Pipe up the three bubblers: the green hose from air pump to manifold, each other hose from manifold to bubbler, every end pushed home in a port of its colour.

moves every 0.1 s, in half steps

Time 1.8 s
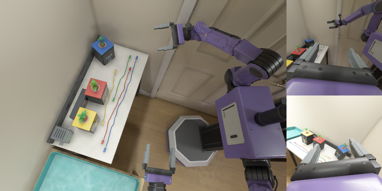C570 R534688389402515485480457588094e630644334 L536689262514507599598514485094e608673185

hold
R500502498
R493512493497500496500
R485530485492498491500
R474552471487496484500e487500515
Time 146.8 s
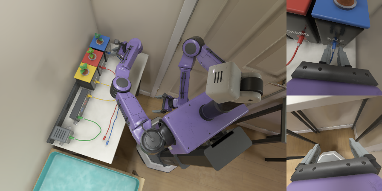C570 R547795336434574515522500598094e582689382 L474768418432570521530500595024e492704329

L525468491
L515482496
L508492498
hold
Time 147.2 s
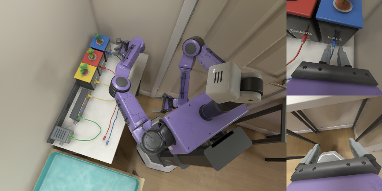C570 R547795337434574515522500598094e582689382 L477764418432570521530500596024e491701329

hold
hold
L498500476500494500500
L495502450500484500500e470496481
L490504416500474500500e456488472
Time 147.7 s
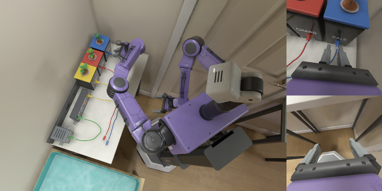C570 R547795337434574514522500598094e582689382 L476765412431570517524500597024e489700328

L488506391500466500500
L488506375500460500500
L488506369498456501500
L488506367498456501500
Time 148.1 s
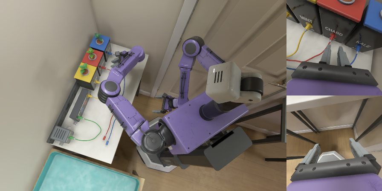C570 R547795336434574515522500598094e582689382 L474766391428570501501500600024e480697321

L489506364498456501500
L489506364498456501500
L489506364498454499500
L489508364498454499500
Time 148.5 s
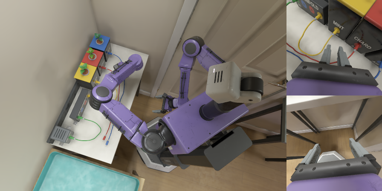C570 R547795336434574514522500598094e582689382 L472767368431570483476500597024e472693313

L492506366498454501500
L492508366498456501500
L492506366498456501500
L492506366498456501500
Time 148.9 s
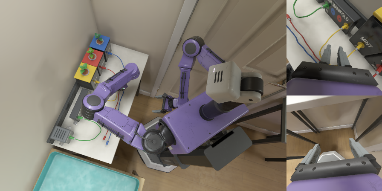C570 R547795337434574514522500598094e582689382 L471768344438570465451500587024e464693302

L494506365498456501500
L494506367498456501500
L494506367500456500500
L494506367500456500500
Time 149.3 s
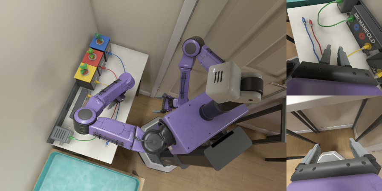C570 R547795337434574514522500598094e582689382 L470769321449570450431500572024e458693287

L496506367498456501500
L497506369498456501500
L497506371498456501500
L496506373498456501500
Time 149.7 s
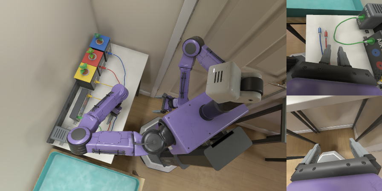C570 R547795337434574514522500598094e582689382 L469770298463570439414500552024e455695267

L498506381498460501500
L498506403498468501500
L500504430500476500500
L501502463
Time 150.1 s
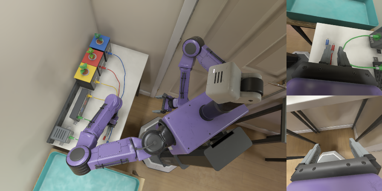C570 R547795336434574515522500598094e582689382 L468771282475570433406500535024e457696249

hold
L499500496498498501500
hold
L500500500
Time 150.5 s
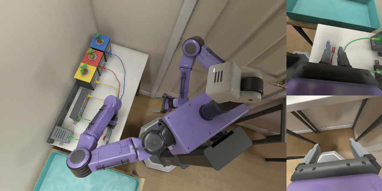C570 R547795337434574515522500598094e582689382 L468771281476569432406500533024e458697246

L500502500500500500497
L497520495500504500500
L493538487500508500496
L492546486500508500500
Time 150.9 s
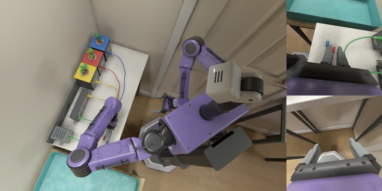C570 R547795337434574515522500598094e582689382 L468775280474569433407500536019e457697247

L495544489500508500500
L497536495
L499528498
L500518500
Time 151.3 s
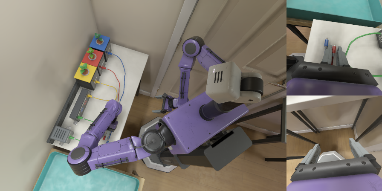C570 R547795337434574515522500598094e582689382 L467782279473569433408500538019e457699248

hold
hold
hold
L500502500502500499481
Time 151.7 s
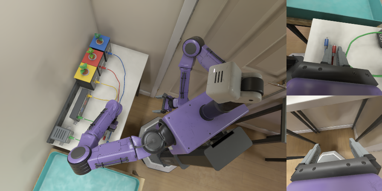C570 R547795336434574515522500598094e582689382 L467782279472569433408500538019e457699249

hold
hold
hold
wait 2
L500478500
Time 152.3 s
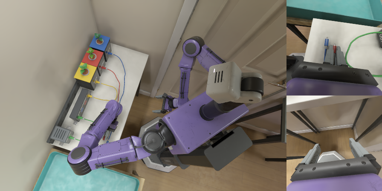C570 R547795336434574515522500598094e582689382 L467782279472569434408500538011e457699249

L497456503
L492446510500508500500
L484452519498518501500
L477468531498530501500
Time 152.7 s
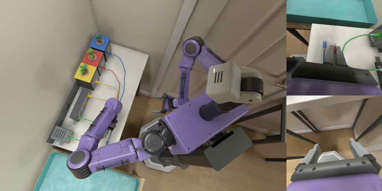C570 R547795336434574515522500598094e582689382 L465773281468570436410500544011e458697246

L469480539498538501500
L466490544498542501500
L467494546500544500500
L467496548500544500500
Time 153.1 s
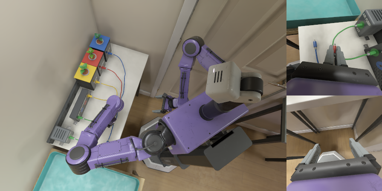C570 R547795337434574515522500598094e582689382 L459772288453569445424501565011e457695249

L467496548500544500500
L467494548500544500500
L467494548502544499500e498500494
L467494548502544499500e501502489
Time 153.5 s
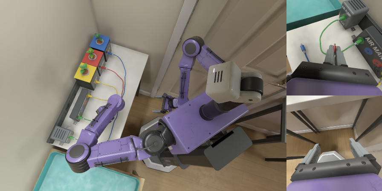C570 R547795337434574515522500598094e582689382 L454771297441570460444501583010e456694251

L467496548502544499500e503504487
L469496547500544500500e503502487
L471496549501544502500e504502484
L474494550501544502500e506504482
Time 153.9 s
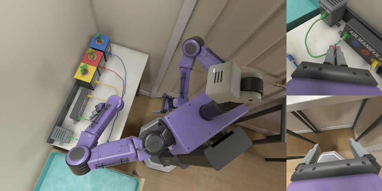C570 R547795336434574515522500598094e582689382 L448770305432569477468501595010e457695249

L480494551500544500500
L490492550500544500500
L502490549502544499500
L513490550502544499500
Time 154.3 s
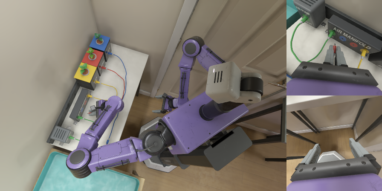C570 R547795336434574515522500598094e582689382 L447769314428570496495501600011e458695246

L521490550502544499500
L523490550500544500500
L521492548500544500500
L507504544500536500500
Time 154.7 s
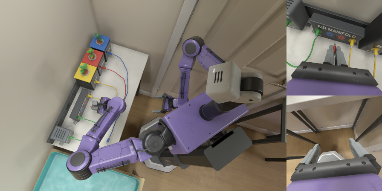C570 R547795337434574515522500598094e582689382 L450767323430570515522501598011e458696244

L495516534502526499500
L480526526
L473530517
L480522509500502500500
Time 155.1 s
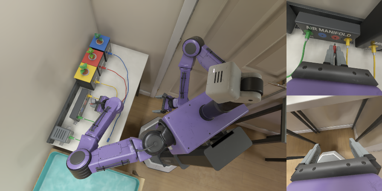C570 R547795337434574515522500598094e582689382 L447772328431570521530500596011e458696245

hold
hold
hold
L488498503
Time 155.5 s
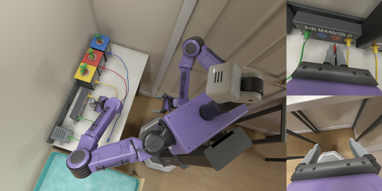C570 R547795336434574515522500598094e582689382 L446772328431570522530500595010e458696246

L477498506
L471498508
L473498507
L477500506501500502500
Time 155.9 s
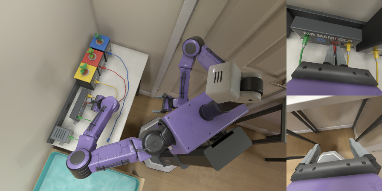C570 R547795336434574515522500598094e582689382 L441772329431570521530500595010e458696246

L481500507
L481500507501500504500
L477500506
L473500507
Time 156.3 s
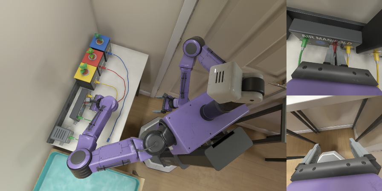C570 R548794336434574515522500598094e582689382 L440772330431569522530500595010e458696246

L469500508503500505500
L469500508
L475500507502498506500
hold
